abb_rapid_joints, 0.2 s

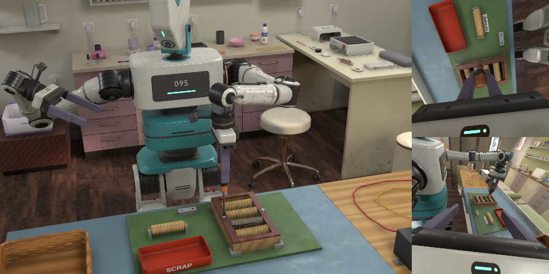R joints -39 57 79 121 -37 93 -49, 264 -317 352, 32 86 -40, 94 -32 7, 128. L joints 93 16 -78 78 90 -104 150, 506 59 208, 0 0 -100, -100 3 0, 30. Torso joints 371. Base. Camera 1748 -249 927, -89 18 -42, 21 98 -3
T_ROB_R: MoveAbsJ [-38.5,57.5,79.3,121.1,-36.7,92.7,-48.8], vmax, fine, tool0;
T_ROB_R: g_MoveTo 128.0;
T_ROB_L: MoveAbsJ [92.9,15.9,-77.5,77.5,90.0,-103.7,150.3], vmax, fine, tool0;
T_ROB_L: g_MoveTo 29.5;
Set_torso [371.4];
Set_base [0.0,0.0,0.0];

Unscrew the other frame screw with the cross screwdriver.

T_ROB_R: MoveAbsJ [-38.7,57.2,78.9,121.2,-37.0,92.5,-49.3], vmax, fine, tool0;
T_ROB_L: MoveAbsJ [92.2,16.1,-78.0,78.1,89.3,-103.0,160.4], vmax, fine, tool0;
T_ROB_L: g_MoveTo 0.0;
Set_torso [375.6];
